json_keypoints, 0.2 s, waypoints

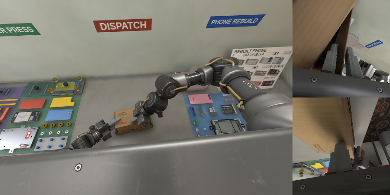R 322 46 132, -6 57 -82, -99 -10 0, 0. L 340 131 96, 58 -78 -23, 37 1 93, 17. Base. Head -6 60. Camera 116 -6 730, 50 -5 -87, -10 -100 0
{"right": {"points": [329.4, -22.8, 229.9, 332.0, 46.8, 131.7, 312.1, 44.8, 131.8]}, "left": {"points": [270.3, 224.9, 123.3, 346.6, 130.9, 113.4, 332.7, 130.6, 78.9]}, "base": [0.0, 0.0, 0.000], "head": [-0.099, 1.050]}

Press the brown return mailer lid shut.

{"right": {"points": [329.6, -22.8, 228.3, 332.6, 46.7, 130.1, 312.7, 44.8, 130.1]}, "left": {"points": [267.0, 231.4, 125.1, 343.2, 137.4, 115.2, 329.4, 137.1, 80.8]}, "base": [0.1, 0.0, 0.000]}
